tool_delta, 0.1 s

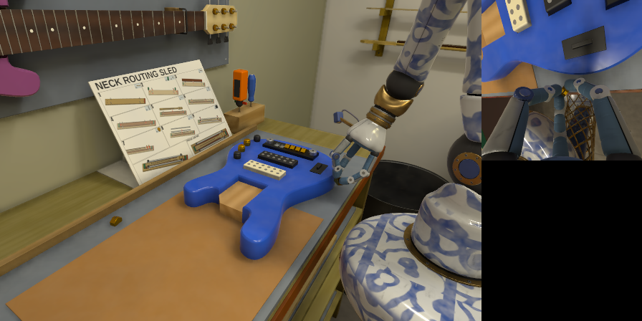R 253 382 682, -45 89 -10, 87 46 17, 11, tips 0 -8 143, 16 4 146, -15 4 146. Base. Camera 459, 1 45 89, 100 -3 0

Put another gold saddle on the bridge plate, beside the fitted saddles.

R534475480498507514489t500500500i488498494m511498495
